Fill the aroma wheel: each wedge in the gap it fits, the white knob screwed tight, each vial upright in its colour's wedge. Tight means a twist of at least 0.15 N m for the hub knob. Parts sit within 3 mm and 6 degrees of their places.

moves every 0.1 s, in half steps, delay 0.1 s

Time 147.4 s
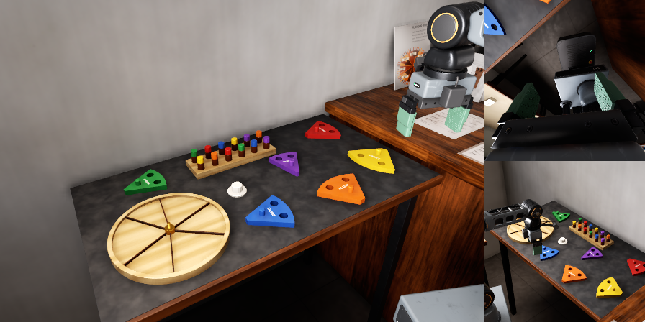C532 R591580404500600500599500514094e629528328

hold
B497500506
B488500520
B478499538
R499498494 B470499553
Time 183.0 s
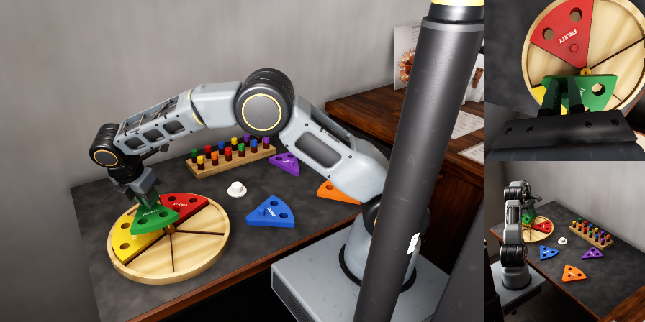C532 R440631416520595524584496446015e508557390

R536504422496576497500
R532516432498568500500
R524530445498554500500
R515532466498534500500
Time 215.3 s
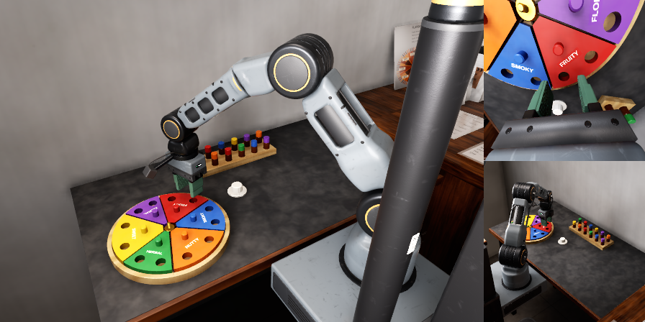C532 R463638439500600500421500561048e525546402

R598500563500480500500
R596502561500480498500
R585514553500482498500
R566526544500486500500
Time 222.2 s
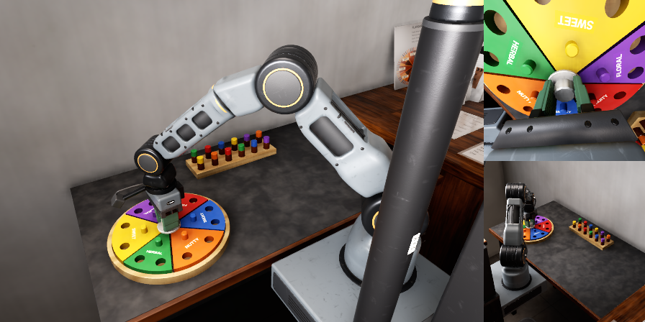C532 R449644412499600500454499589031e518548393

R498502502500618500500
R498502502500620500500
R498502502500620500500
R498502502500618500500
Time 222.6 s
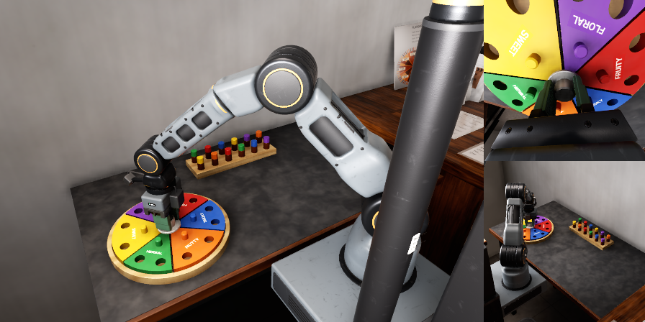C532 R449644412499600501539499592031e518548393

R498502502500618500500
R500502502500618500500
R500502502500618500500
R500502502500618500500
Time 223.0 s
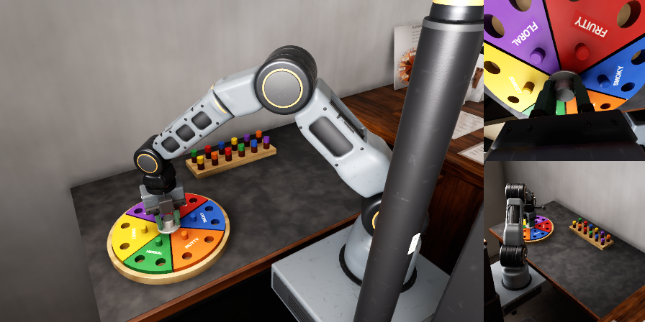C532 R449644412500600501596500528031e517549393

R500502502500618500500
R500502502500618500500
R500502500500620500500
R500502500500620500500
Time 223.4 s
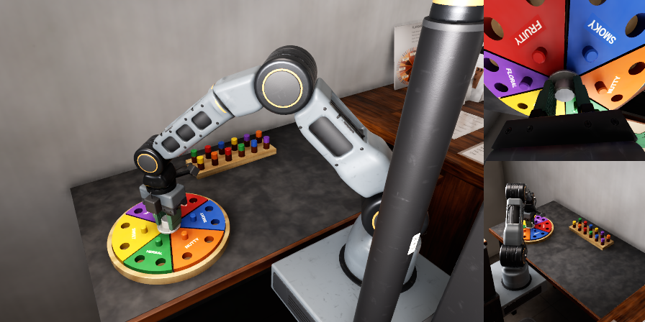C532 R449644412501600500583500444031e517549393

R500502500500618500500
R500502500500610500514
R500502500500570500511
hold
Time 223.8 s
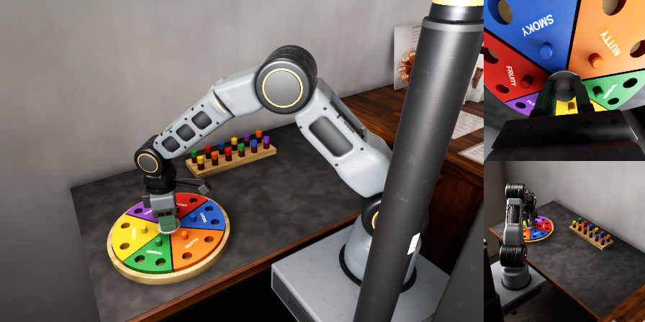C532 R450644412500600500510500401031e518548393

hold
R500500500500492500500
R500500500500452500500
R498500502500406500500
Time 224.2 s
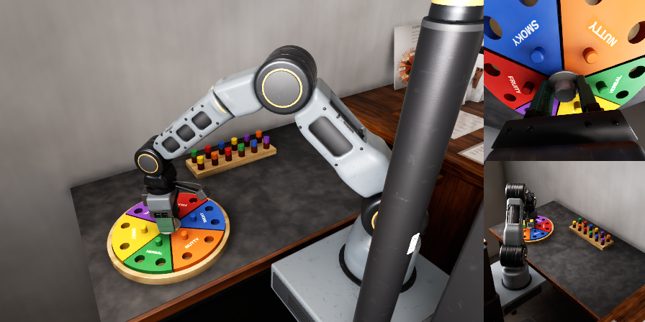C532 R449645412500600500501500400042e518549393

R498498502500384500500
R498498502500382500500
R500498500500382500500
R500500500498382500500
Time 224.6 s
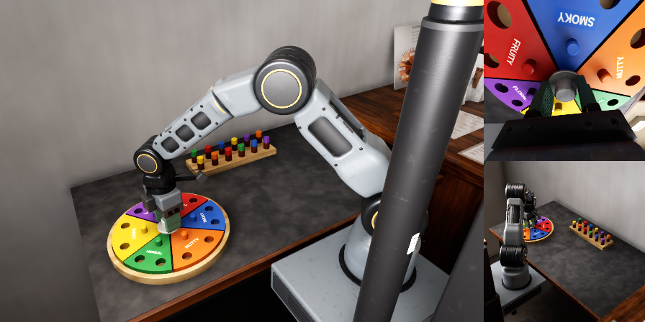C532 R449645412501600501571500430042e517549393

R498500500498382500500
R498500500500382502500
R500500498500382502500
R500498498500382500500
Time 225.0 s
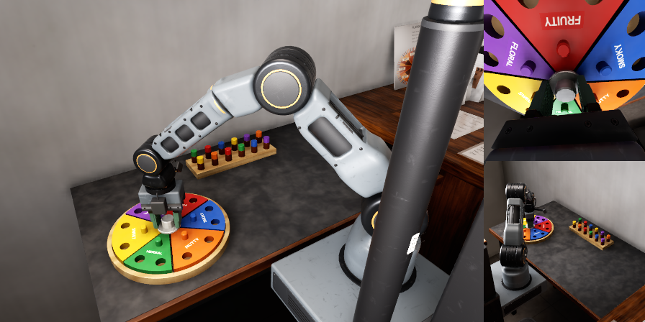C532 R449645412500600500599500510042e517549393

R500500500500382500500
R500500500500382500500
R502500500498382500500
R502498500500380500500
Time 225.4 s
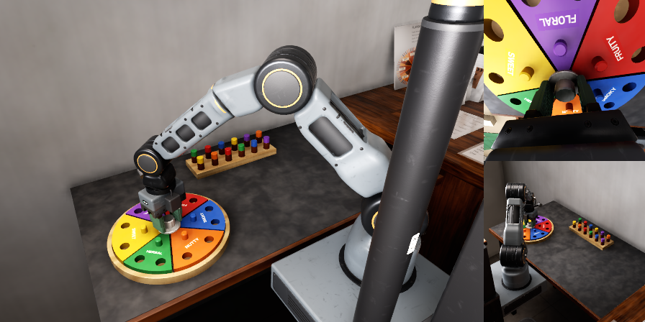C532 R449644412499600500555500583042e518548393

R500500500500380500500
R500500500500382500500
R500500500500382500500
R500500500500382500500
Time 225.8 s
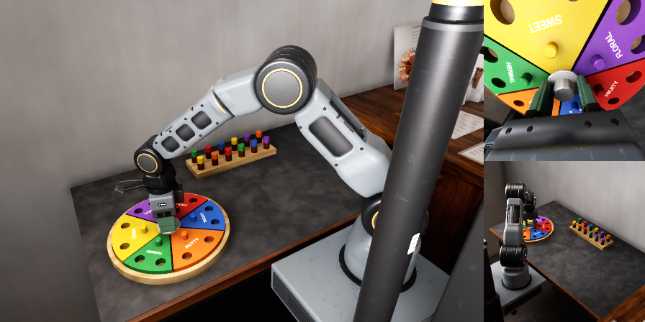C532 R449644412500600500470500595042e518549393

R500500500500382500500
R500500500500382500500
R500500500500382500500
R500500500500382500500
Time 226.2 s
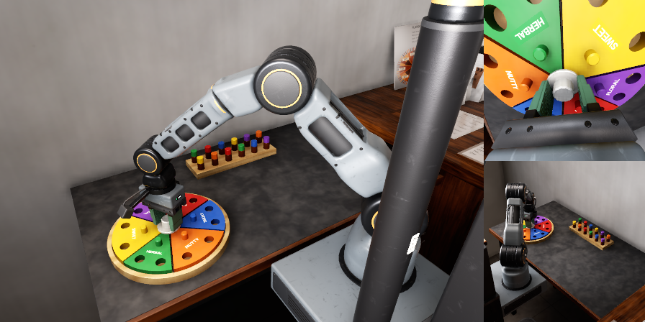C532 R449644412500600500407500537042e517549393

R500500500500382500500
R500498500500382502495
R500498500500382502500
R502500500500390500500
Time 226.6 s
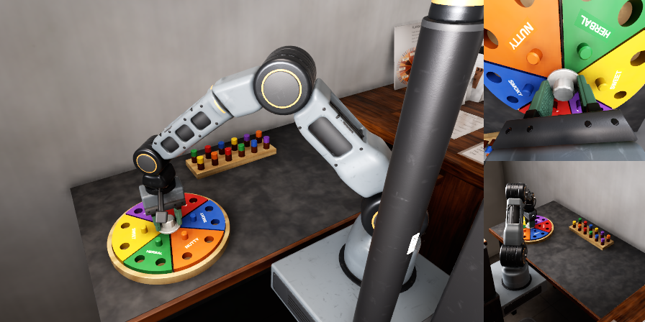C532 R449644412500600500412500452042e517549393

R502502500500430500495
R500500500500474500500
R500500500500496500495
R500500500
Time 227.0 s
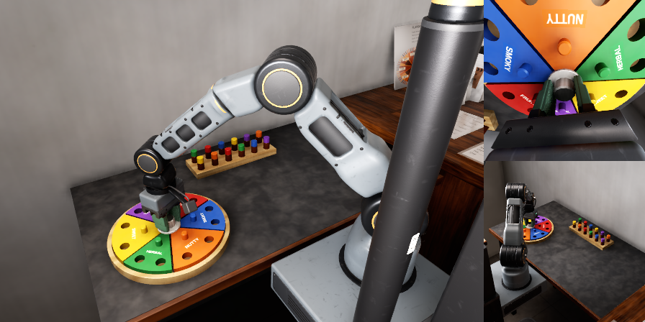C532 R449644412500600500450500414033e518548393

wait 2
R500500500500500500495
R500500500500508500500
R500500500500546500500
R500500500500588500500
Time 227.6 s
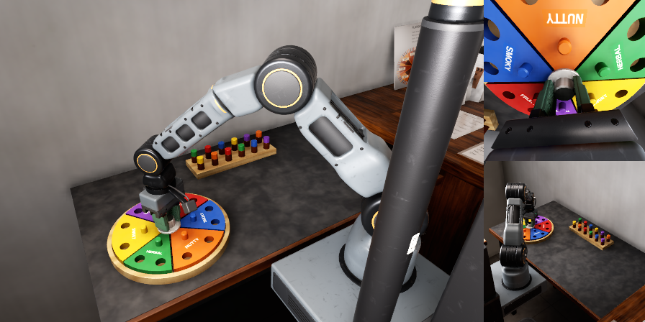C532 R449644412500600500448500415031e518548393

R500500500500608500500
R500500500500610500500
R500500500500610500500
R500500500500610500500
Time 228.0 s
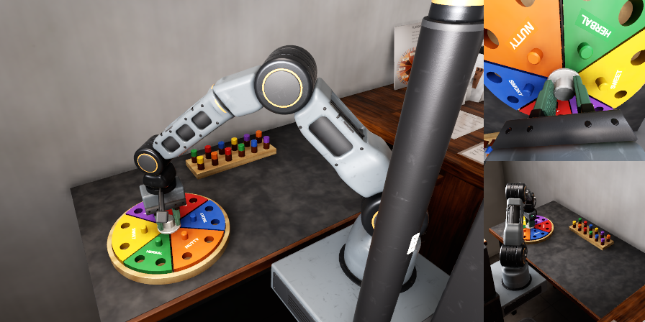C532 R449644412500600500404500471031e518548393

R498500500500612500500
R498500500500612500500
R498500500500610500500
R498500500500610500500
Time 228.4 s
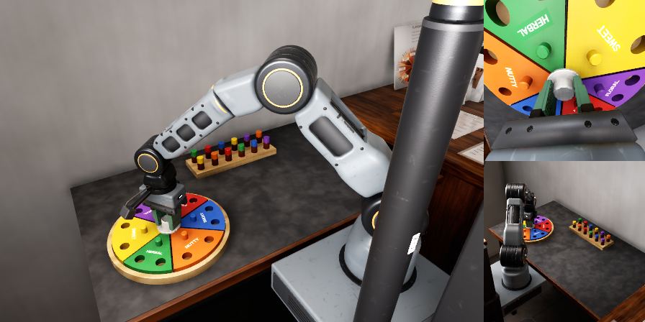C532 R449644412500600500414500552031e518548393

R498500500500612500500
R498500500500612500500
R498500500500610500500
R498500500500610500500
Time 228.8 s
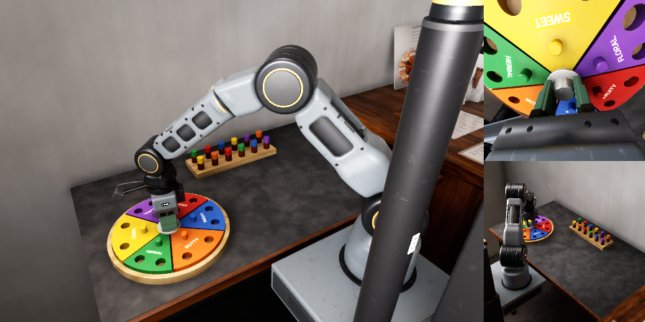C532 R449644412500600500480500598031e518548393

R498500502500610500500
R498500502500610500500
R498500502500612500500
R498500502500612500500
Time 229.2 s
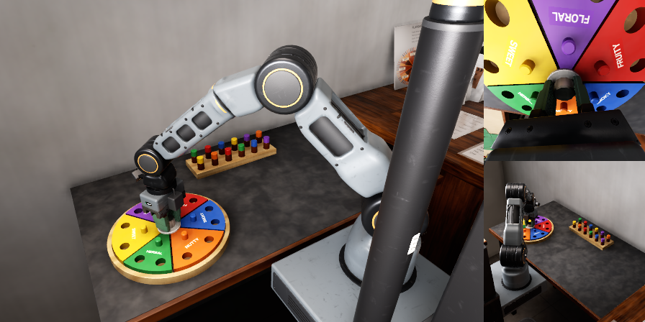C532 R449644412500600500559500581031e518548393

R498500502500610500500
R498500502500610500500
R498500502500610500500
R498500502500612500500
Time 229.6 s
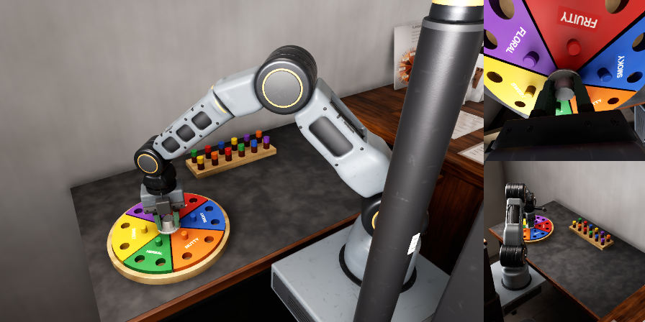C532 R449644411500600500599500511031e518548393

R500500502500612500500
R500500502500610500500
R500500502500610498500
R500500502500612498500
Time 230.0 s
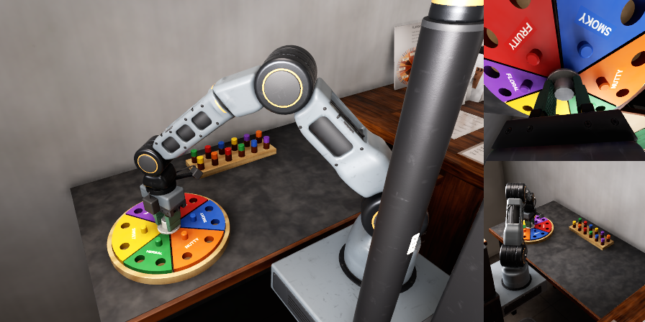C532 R449645412500600500575500434031e518548393

R500500502500612500500
R500500502500602500515
R500500502500564500511
R500500500500524500500
